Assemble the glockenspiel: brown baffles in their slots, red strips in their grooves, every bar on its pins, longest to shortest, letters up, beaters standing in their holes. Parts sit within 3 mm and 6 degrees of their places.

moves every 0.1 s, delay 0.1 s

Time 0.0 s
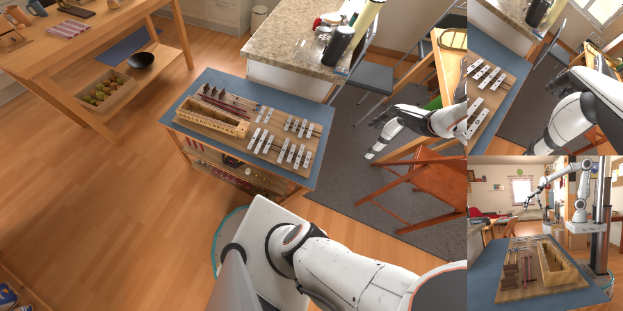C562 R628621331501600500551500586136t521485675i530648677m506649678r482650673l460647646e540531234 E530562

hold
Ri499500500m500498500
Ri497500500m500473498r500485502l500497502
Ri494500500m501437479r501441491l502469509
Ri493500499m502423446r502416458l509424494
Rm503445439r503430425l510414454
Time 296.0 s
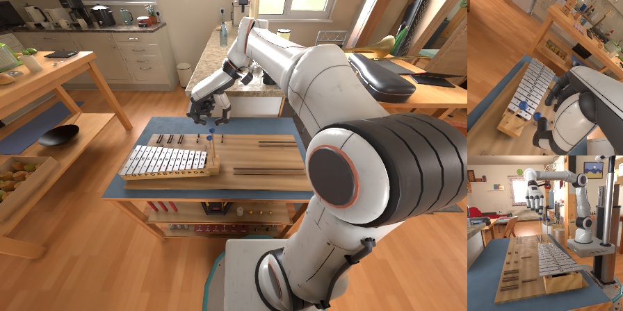C548 R480589371500600500400500501015t524541655i524593656m509562605r486557594l470556585e536532276 E500548

R500508498
R500512499
R500514499
R500514499
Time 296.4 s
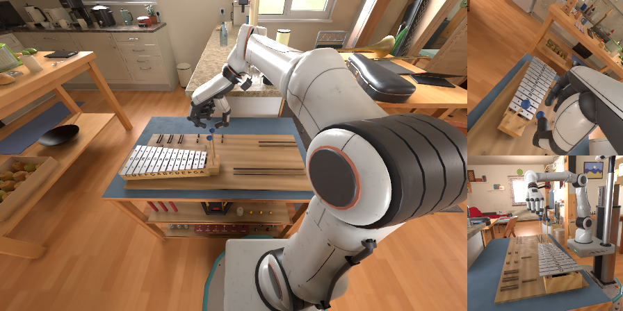C548 R480593371500600500400500501015t524541655i524593656m509562605r486557594l470556585e536532275 E500548

R500510499
R500505499
R499500499
R498498499
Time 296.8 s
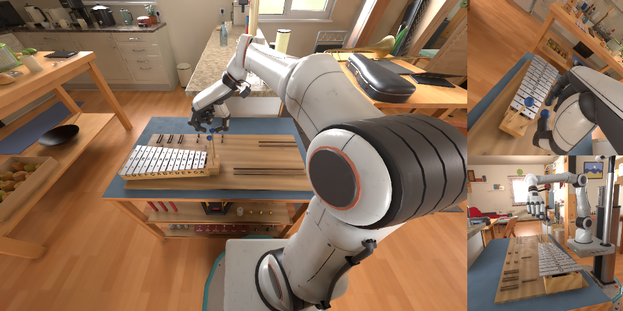C548 R479597370500600500400500501015t524541655i524593656m509562605r486557594l470556585e536532275 E500548

R498499499
R499500500
R499499500
R498499499
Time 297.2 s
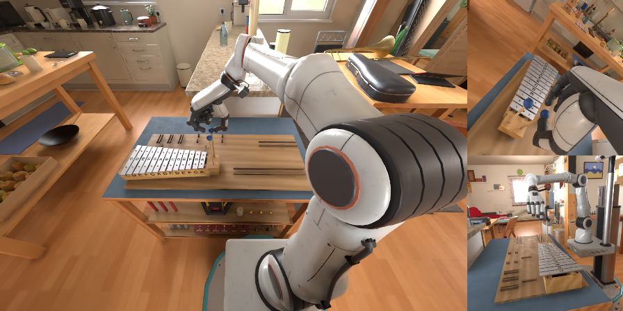C548 R478597371500600500400500501015t524541655i524593656m509562605r486557594l470556585e536532275 E500548

R498499499
R498499499
R499499499
hold
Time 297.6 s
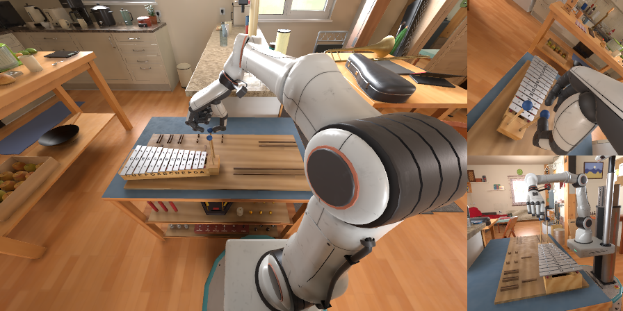C548 R477597370500600500400500501015t524541655i524593656m509562605r486557594l470556585e536532276 E500548

hold
R502499500
R504499500
R505499499
R505499499
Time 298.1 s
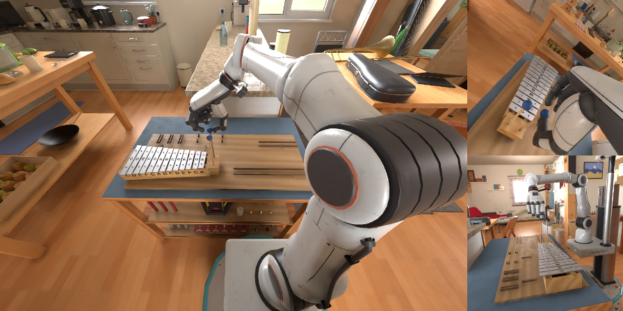C548 R478597371500600500400500501015t524541655i524593656m509562605r486557594l470556585e536532276 E500548

R504499499
R504500499
R503500499
R503499499
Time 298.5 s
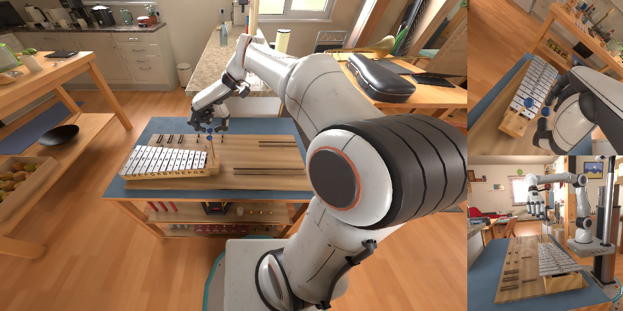C548 R479597370500600500400500501015t524541655i524593656m509562605r486557594l470556585e536532275 E500548

hold
R502499500
R502499500
hold
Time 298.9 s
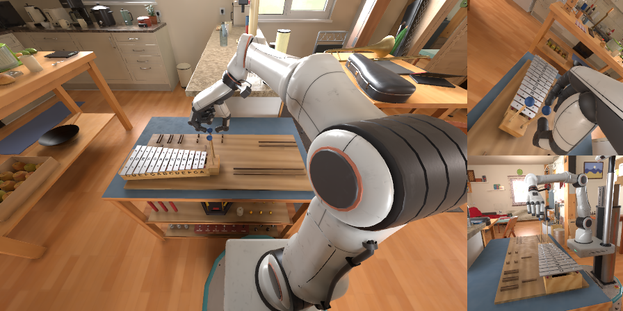C548 R480597370500600500400500501015t524541655i524593656m509562605r486557594l470556585e537532275 E500548

R502499499
hold
hold
hold
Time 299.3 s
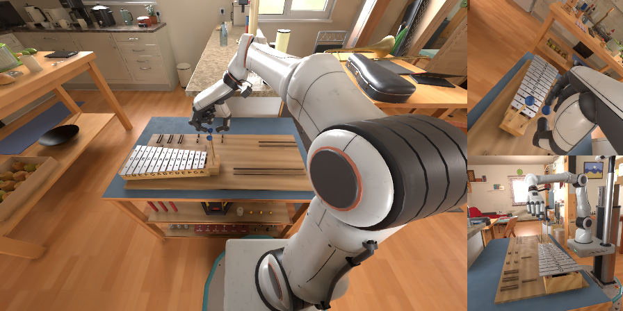C548 R480597370500600500400500501015t524541655i524593656m509562605r486557594l470556585e537532275 E500548

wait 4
R500499500
R499498500
R498494499
R498489499
R500477499
